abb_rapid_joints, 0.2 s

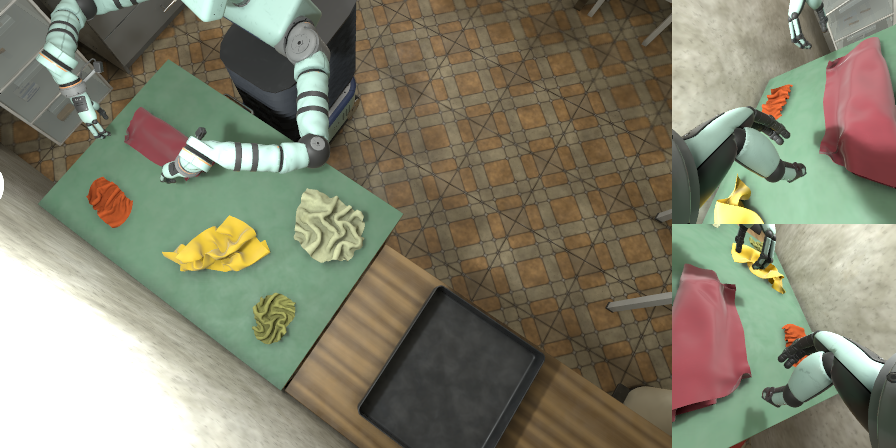R joints 100 63 -44 91 116 -89 33, 661 -137 94, -6 6 -100, 71 70 0, 40, tips 13 13 104, 18 66 105, 4 66 105. L joints 100 66 -46 93 117 -86 32, 655 144 95, -5 -7 -100, -71 70 -1, 40, tips 13 -13 105, 18 -65 105, 3 -66 105. Torso joints 37. Base. Camera 756 750 1245, -20 -15 -97, -57 82 -1
T_ROB_R: MoveAbsJ [99.7,63.4,-44.5,91.3,116.2,-88.6,33.0], vmax, fine, tool0;
T_ROB_R: g_MoveTo 40.2;
T_ROB_R: Set_thumb [12.5,13.0,104.2];
T_ROB_R: Set_index [17.8,65.8,105.3];
T_ROB_R: Set_middle [3.8,65.9,105.2];
T_ROB_L: MoveAbsJ [100.0,66.2,-46.3,93.5,117.1,-86.0,32.3], vmax, fine, tool0;
T_ROB_L: g_MoveTo 39.9;
T_ROB_L: Set_thumb [12.6,-13.0,104.7];
T_ROB_L: Set_index [17.8,-65.5,105.5];
T_ROB_L: Set_middle [3.4,-65.5,105.3];
Set_torso [37.0];
Set_base [0.0,0.0,0.0];

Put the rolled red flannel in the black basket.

T_ROB_R: MoveAbsJ [99.8,63.3,-44.5,91.1,116.5,-88.8,32.8], vmax, fine, tool0;
T_ROB_R: g_MoveTo 40.4;
T_ROB_R: Set_thumb [12.6,12.9,104.2];
T_ROB_R: Set_index [17.8,66.1,105.2];
T_ROB_R: Set_middle [3.8,66.0,105.2];
T_ROB_L: MoveAbsJ [100.1,66.2,-46.2,93.4,117.3,-86.2,32.2], vmax, fine, tool0;
T_ROB_L: g_MoveTo 40.2;
T_ROB_L: Set_thumb [12.7,-12.7,104.7];
T_ROB_L: Set_index [17.7,-66.0,105.4];
T_ROB_L: Set_middle [3.4,-65.6,105.3];
Set_base [0.1,0.0,0.0];
